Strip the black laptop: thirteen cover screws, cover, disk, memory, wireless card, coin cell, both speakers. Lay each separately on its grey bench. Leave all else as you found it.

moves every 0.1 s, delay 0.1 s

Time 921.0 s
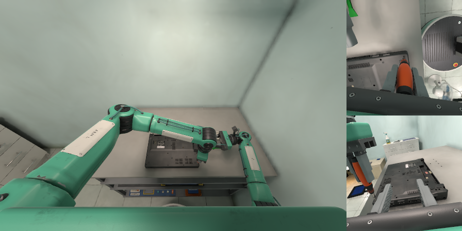C546 R554657349401512499499500600050e594647257 L539659320500600500470500405026e448583329 E500546

hold
L499499499500525500500
L499499499500550500500e504488503
L499498499500559500500
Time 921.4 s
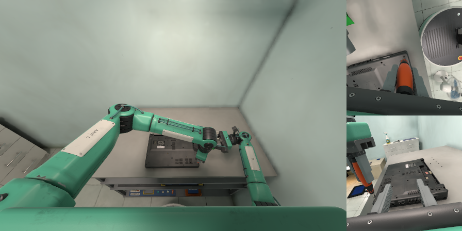C546 R554657349401512499499500600050e594647257 L539659320500600500438500421026e449581329 E500546

L499498499500560500500e504486503
L498499499500560500500
L498499499500560500500e505488502
L499500499500560500500
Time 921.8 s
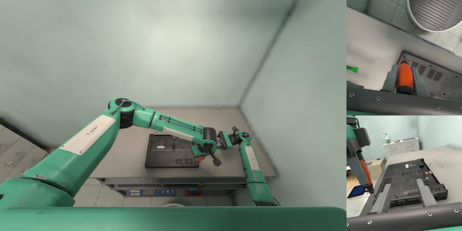C546 R554657349401512499499500600050e594647257 L539659320500600500400500498026e450575331 E500546

L499499500500560500500e503488502
L499499499500560500500
L499499499500560500500e504491501
L499499499500561500500
